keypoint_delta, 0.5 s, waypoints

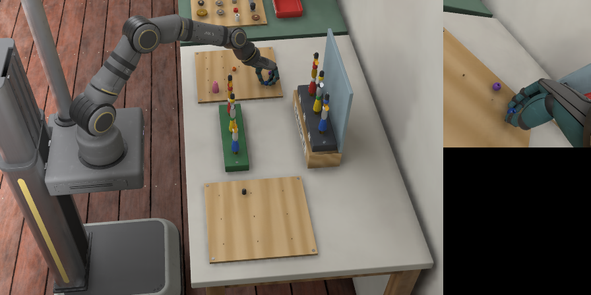R 113 1272 1443, 0 100 0, 100 0 -1, 10, tips 13 28 105, 20 48 106, 5 51 105. Base. Camera 1286, -2 74 67, 100 3 0

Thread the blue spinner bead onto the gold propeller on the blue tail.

R500500500504499499495499499t500503499i500499500m500500500 B500500500
